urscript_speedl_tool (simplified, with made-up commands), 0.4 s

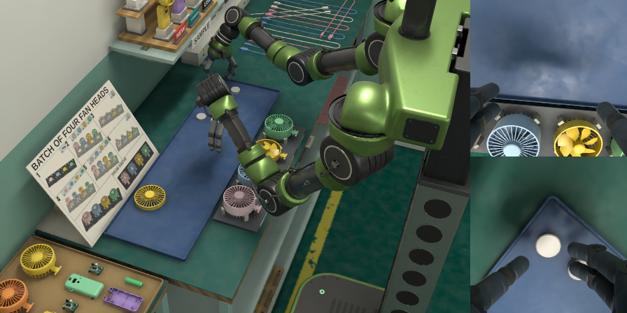R -51 1289 1831, 1 100 -1, 92 0 39, 41, tips 0 -29 145, 12 28 146, -12 29 147. L -35 1225 1423, 0 100 0, 36 0 93, 103, tips 0 61 146, 12 -59 146, -12 -59 146. Base. Camera 1348, 0 68 73, 100 0 0

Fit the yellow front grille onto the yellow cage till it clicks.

right: speedl(in_tool([0.000, -0.001, -0.001, -0.01, 0.00, 0.00]), a=5)
right: rq_move(173)
right: set_thumb([0.000, 0.000, 0.000])
right: set_index([0.000, 0.000, 0.000])
right: set_middle([0.000, 0.000, 0.000])
left: speedl(in_tool([0.149, -0.234, 0.028, 0.00, 0.00, 0.00]), a=5)
left: rq_move(47)
left: set_thumb([0.000, 0.000, 0.000])
left: set_index([0.000, 0.000, 0.000])
left: set_middle([0.000, 0.000, 0.000])
set_base([0.000, 0.000, 0.000])
